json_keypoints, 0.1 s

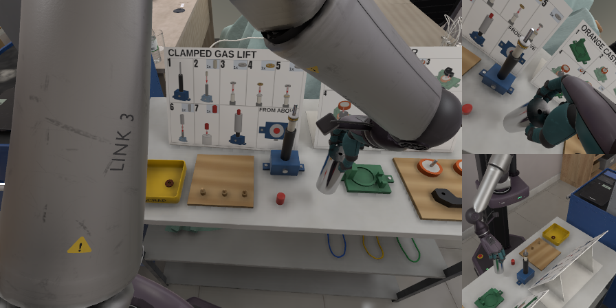R 517 -237 179, 0 0 -100, 96 28 0, 43, tips 15 17 124, 24 76 125, 6 75 125, -10 40 60, -21 39 54. Camera 111 -148 594, 61 25 -75, 34 -94 -3
{"arm": {"points": [517.2, -237.1, 298.5, 487.1, -246.1, 178.5, 547.5, -228.5, 178.5], "thumb": [15.2, 17.5, 124.2], "index": [23.7, 75.5, 125.3], "middle": [6.1, 75.1, 124.9], "ring": [-9.7, 39.9, 59.8], "little": [-21.0, 39.4, 54.4]}}

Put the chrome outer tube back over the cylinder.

{"arm": {"points": [526.2, -222.2, 369.1, 502.7, -229.0, 249.1, 549.2, -215.5, 249.0], "thumb": [16.7, 39.3, 119.4], "index": [22.6, 64.3, 123.3], "middle": [5.9, 64.5, 122.0], "ring": [-9.7, 40.5, 58.0], "little": [-21.0, 40.4, 52.7]}}
